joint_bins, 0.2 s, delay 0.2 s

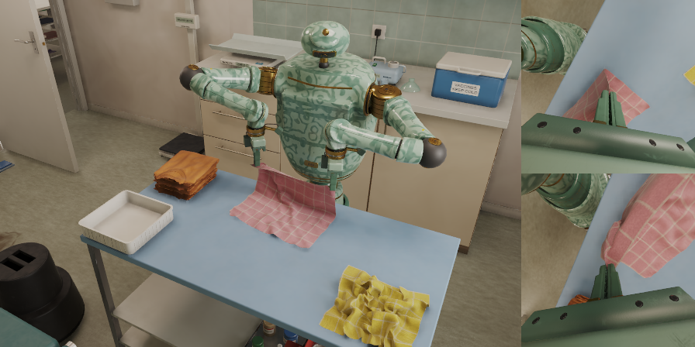R joints 115 41 -110 137 -114 89 -64, 334 -145 137, 0 0 -100, 75 66 0, 2. L joints 87 48 -78 133 -136 120 156, 364 171 143, 1 0 -100, 92 39 1, 2. Torso joints 300. Base. Camera 1613 611 1001, -74 -43 -52, -49 87 -2

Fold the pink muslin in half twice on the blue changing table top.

127 127 127 115 131 128 117 3 130 123 127 113 127 127 123 5 128 128 128 128
